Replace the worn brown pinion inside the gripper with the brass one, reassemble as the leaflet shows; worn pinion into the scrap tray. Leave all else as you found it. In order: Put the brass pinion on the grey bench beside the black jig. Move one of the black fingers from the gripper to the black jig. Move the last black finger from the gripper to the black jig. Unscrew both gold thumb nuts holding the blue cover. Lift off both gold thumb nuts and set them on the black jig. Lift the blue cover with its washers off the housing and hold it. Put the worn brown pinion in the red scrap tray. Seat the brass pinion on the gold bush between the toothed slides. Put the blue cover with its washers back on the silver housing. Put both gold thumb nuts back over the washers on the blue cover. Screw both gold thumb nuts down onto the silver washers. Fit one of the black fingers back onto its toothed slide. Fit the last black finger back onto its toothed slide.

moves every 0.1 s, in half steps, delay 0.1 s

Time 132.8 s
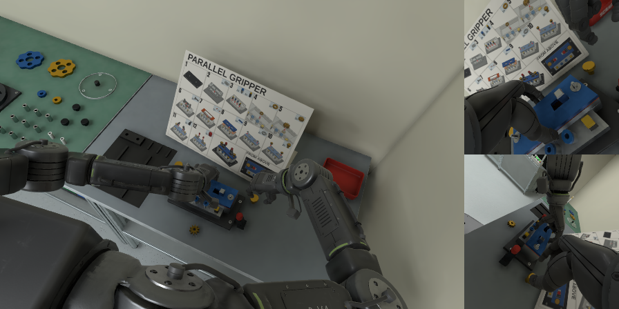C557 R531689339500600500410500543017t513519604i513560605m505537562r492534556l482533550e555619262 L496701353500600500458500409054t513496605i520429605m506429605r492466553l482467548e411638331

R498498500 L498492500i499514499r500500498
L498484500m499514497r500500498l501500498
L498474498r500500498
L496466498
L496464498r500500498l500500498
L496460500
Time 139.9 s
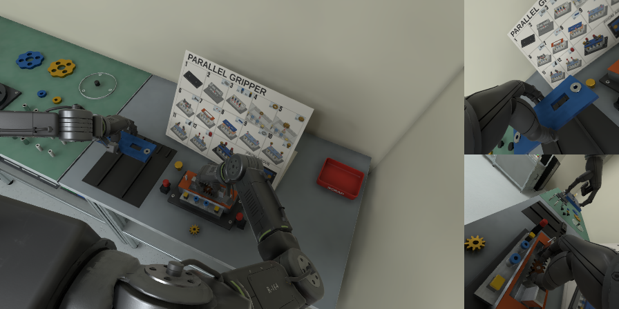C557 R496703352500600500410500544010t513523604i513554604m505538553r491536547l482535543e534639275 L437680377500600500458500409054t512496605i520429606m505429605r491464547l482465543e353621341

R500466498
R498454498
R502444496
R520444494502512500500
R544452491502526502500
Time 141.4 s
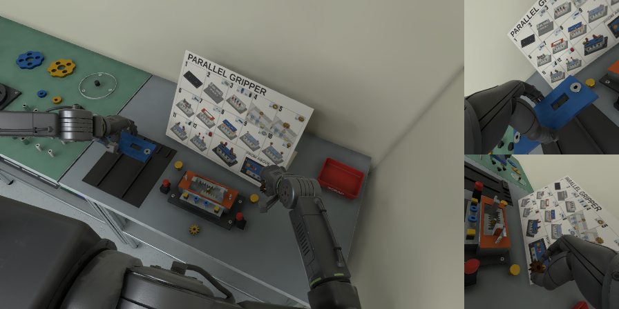C557 R539689347499600506475494597010t513523604i513554605m505538553r491536547l482535543e548629250 L437680377500600500458500409054t512496605i520429606m505429605r491464547l482465543e353621342

R633496531506560498500
R629498549506550498500
R625498561506544498500
R620500569504542498500
R618498573504540496500
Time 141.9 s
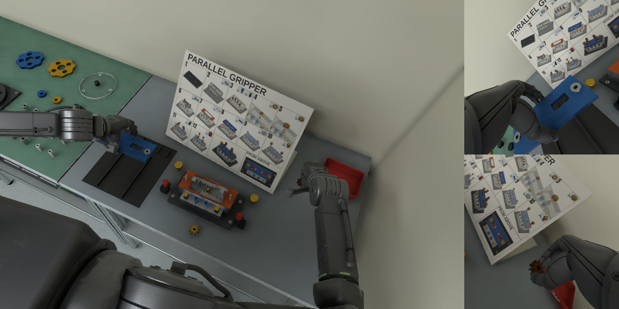C557 R565688353501599510515490598010t513523604i513554604m505538553r491536547l482535543e547631254 L437680377500600500458500409054t512496605i520429606m505429605r491464547l482465543e353621342

R614498575504538496500
R608496573504536496500
R596496566504534496500
R575496552502526496500
R551498537502518496500
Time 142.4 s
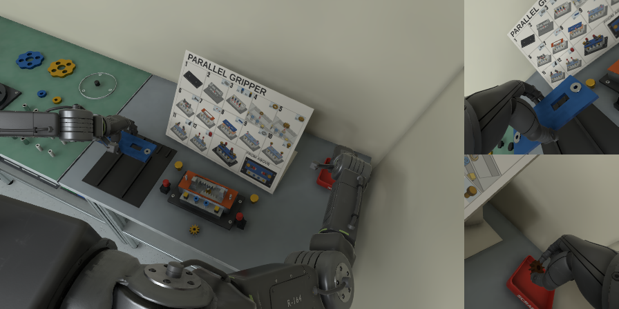C557 R589689367504599512540487591010t513523604i513554604m505538553r491536547l482535543e543630277 L437680377500600500458500409054t512496605i520429606m505429605r491464547l482465543e353621341

R526496521500510496500
R510496510500506498500
hold
hold
hold
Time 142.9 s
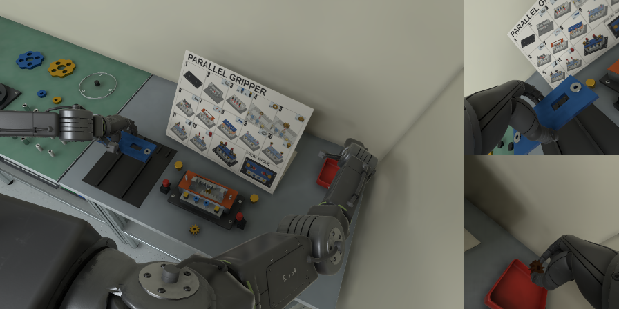C557 R596688372506599512547486587010t513523604i513554604m505538553r491536547l482535543e541625288 L437680377500600500458500409054t512496605i520429606m505429605r491464547l482465543e353621341

hold
hold
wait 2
R494496496
hold
hold
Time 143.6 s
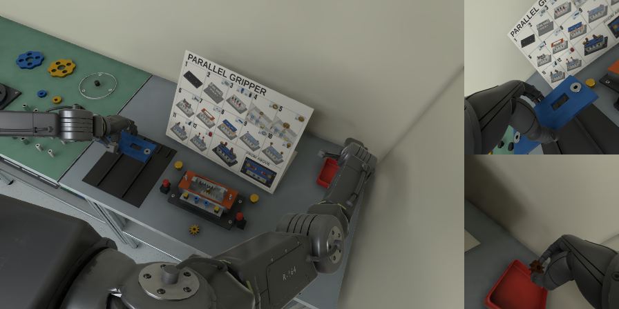C557 R596688373506599512548486587010t513523604i513554604m505538553r491536547l482535543e541625289 L437680377500600500458500409054t512496605i520429606m505429605r491464547l482465543e353621341

hold
hold
R496500498 L498502498
R496512498e500514504 L498512498t502473496e502514502
R496528498e500532504 L498530498e502532502
R498548496e498548506 L498548498e502550502
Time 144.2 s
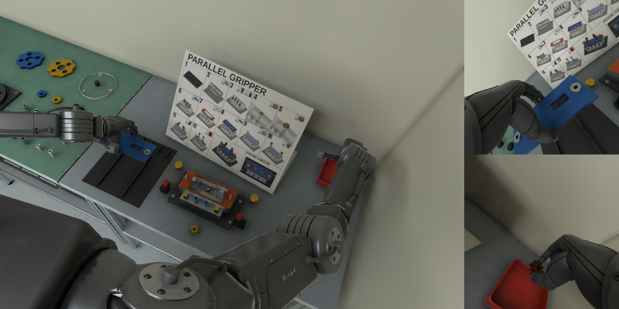C557 R595690372506599512548486587010t513523604i513554604m505538553r491536547l482535543e541626288 L437681377500600500458500409054t512496605i520429606m505429605r491464547l482465543e353621341

R498562498e494552514 L498564498e504560500
R498566498e494554514 L500566498e504562500
R498562498e496556512 L500564498e504562500
R496556498e498558506 L498556498e502560500
R496554496e498556504 L498554498e502558500
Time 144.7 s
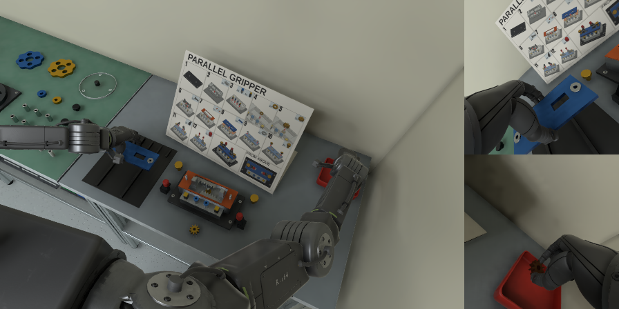C557 R595703373506599512547486587010t513523604i513554604m505538553r491536547l482535543e541638290 L437695377500600500458500409054t512496604i520429606m505429605r491464547l482465543e354635341

R496552496e498554504 L498552498e502556500
R498548496e500552502 L498548498e502552502
R498536498e504552494 L498536498e500546504
Re504534496
hold
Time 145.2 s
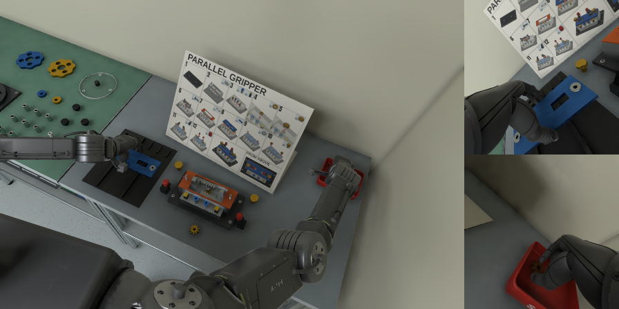C557 R595712373506599512548486587010t513523604i513554604m505538553r491536547l482535543e541647289 L437704377500600500458500409054t512496604i520429606m505429605r491464547l482465543e354643341

hold
hold
R496498496
hold
hold
Rt500509498i501492498
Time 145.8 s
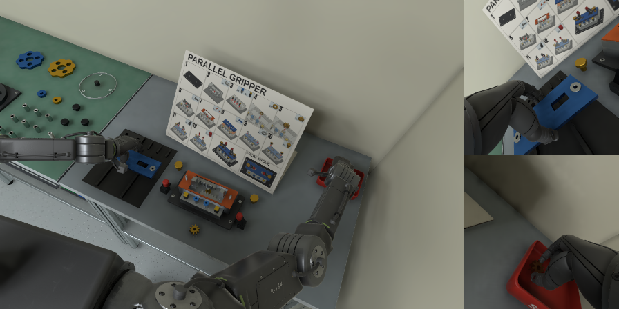C557 R595712372506599512547486587010t513523604i513555605m505538553r491536547l482535543e541650288 L437704377500600500458500409054t512496604i520429606m505429605r491464547l482465543e353645342

R498496496t500502500i500498500
Rt500499500i500501500
R498496498t500499500i500501500
Rt500498500i500501500
Rt500497500i500502500
Rt500496500i500503500
